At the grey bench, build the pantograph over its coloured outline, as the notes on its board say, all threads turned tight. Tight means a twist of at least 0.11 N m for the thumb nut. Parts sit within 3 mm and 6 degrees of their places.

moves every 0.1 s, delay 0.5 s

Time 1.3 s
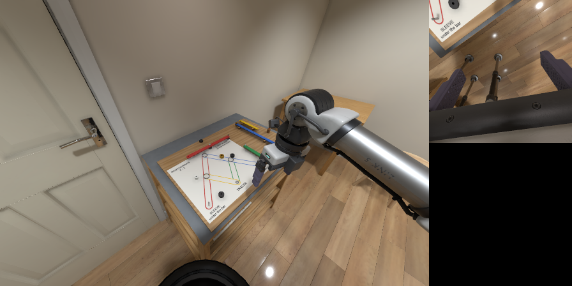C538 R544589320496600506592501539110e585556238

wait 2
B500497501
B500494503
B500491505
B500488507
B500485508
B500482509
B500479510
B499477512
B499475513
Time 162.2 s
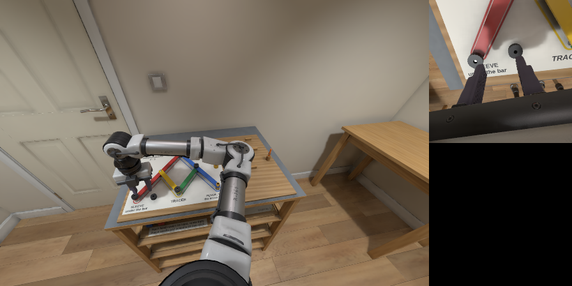C538 R429625331499600500594501534044e519582333

R504505501500486500500
R502504500500493500500
hold
hold
hold
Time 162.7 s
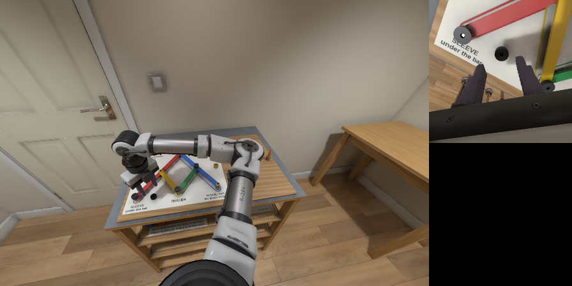C538 R435625333499600500551500586044e525578331

R500504500500500500490
R499508500
R499515500
R499520500
R499521500
R499519499
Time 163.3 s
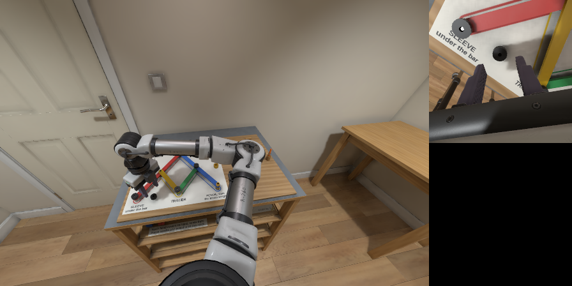C538 R436627333499600501543500590044e526579331

R500514500
R500509500
R500504500
hold
hold
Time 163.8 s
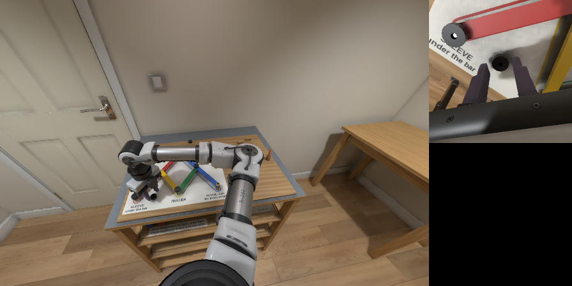C538 R435636333499600500543500590034e526583331

R500500500500500500485
hold
hold
hold
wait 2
R500500500500500500493
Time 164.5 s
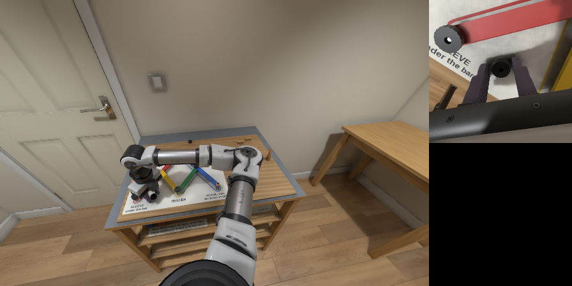C538 R435639333499600500543500590034e526585331

R500500500500500500504
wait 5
R500495501
R500489502500497500500
R500486507500486500500
R500486512500474500500
R500488517500464500500e498496501
R500490519500459500500e498498501
R500492520500456500500e497499501
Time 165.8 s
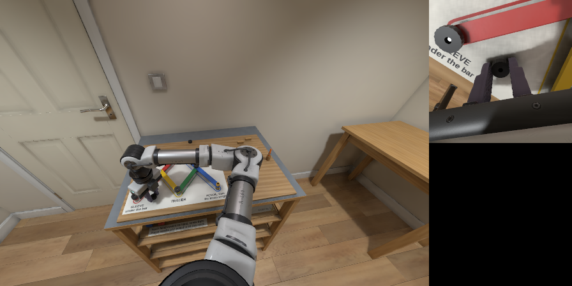C538 R435638333499600500543500590025e526585331

R500493520500456500500
R500494521500456500500
R499493521501456500500
R499493520501455500500
R500494520500455500500
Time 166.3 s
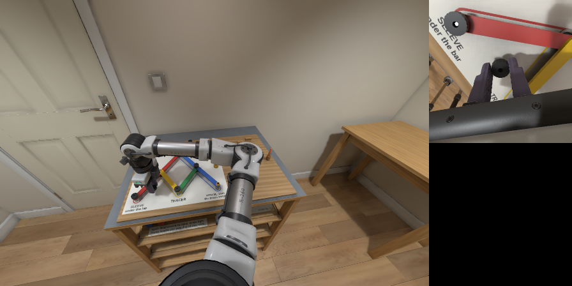C538 R435631339499600500496500600025e525582331

R500495521500456500500
R500495521500456500500
R500496519500458500500e493501502
R500498517500461500500
R500501514500469500500
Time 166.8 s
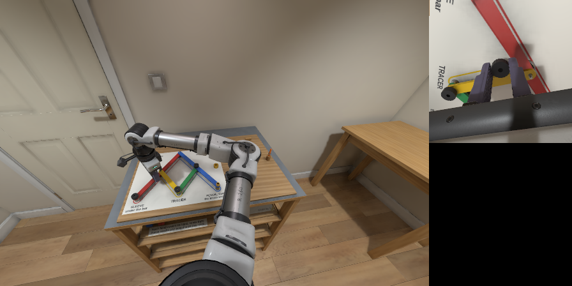C538 R435628350500600501425499566025e523580332

R500503511501477500500
R500506506501486500500
R500508503500493500500
hold
hold
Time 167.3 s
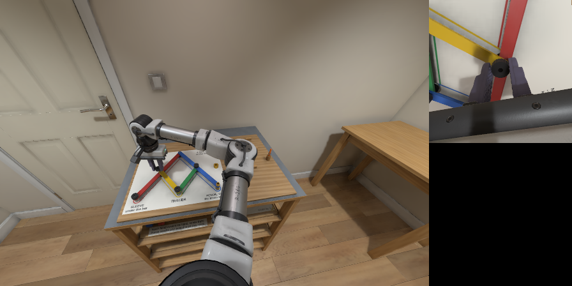C538 R434626360499600500400499495025e520580333

hold
R499502499
R499504499
R499506499500499500500
R500506500
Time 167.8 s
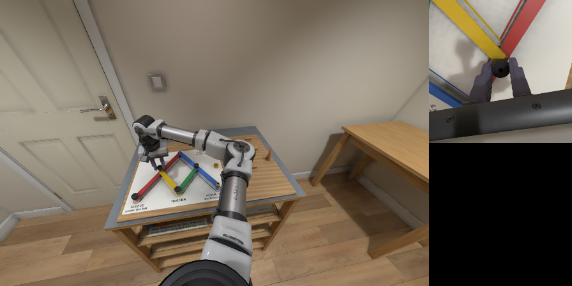C538 R434628364499600501404500471025e520580333

R500506500
R500505500
hold
hold
R500500500500525500500
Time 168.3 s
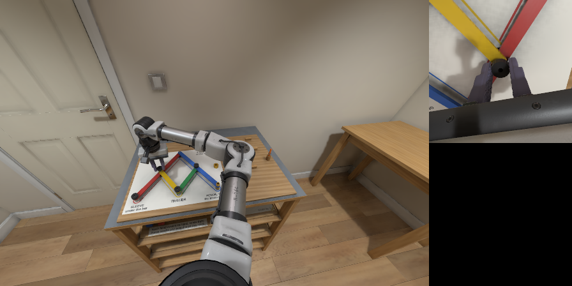C538 R434630363499600501404500471025e520581333

R500500500500549500500
R500500500500559500500e499503500
R500500500500559500500
R500500500500560500500
R500501500501560500500
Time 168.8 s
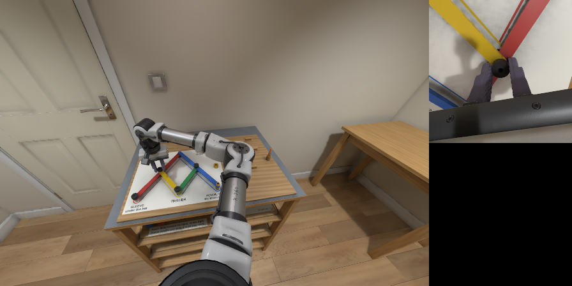C538 R434631364499600501403500474025e520582333

R500500500501560500500
R500500500500560500500
R500501500500560500500e500502500
R500500500500560500500
R500500500500560500500
